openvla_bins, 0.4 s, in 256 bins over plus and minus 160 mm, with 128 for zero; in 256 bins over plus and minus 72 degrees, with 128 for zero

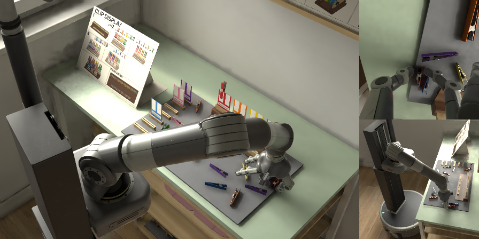R 332 231 1672, 11 64 76, -80 -39 45, 24, tips 0 -25 175, 30 124 157, 0 22 178, -30 124 157. Base. Camera 1361, 0 -72 -69

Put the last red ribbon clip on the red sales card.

128 128 128 127 128 128 20 128 133 128 128 128 128 128 123 128 128 128 128 128 128 128
